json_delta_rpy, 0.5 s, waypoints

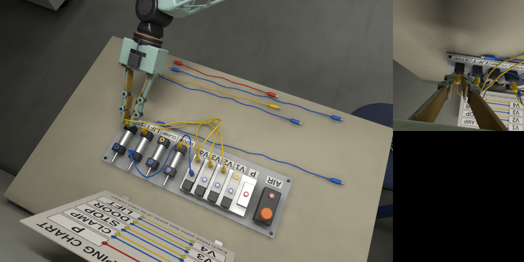R 1054 605 75, -1 82 -58, -100 -2 0, 21. Camera 647 814 839, 22 -31 -92, -90 -42 -8

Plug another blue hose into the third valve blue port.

{"arm": {"position": {"x": -23.1, "y": -47.6, "z": 75.6}, "rotation": {"roll": -3.1, "pitch": -8.4, "yaw": 16.6}}}
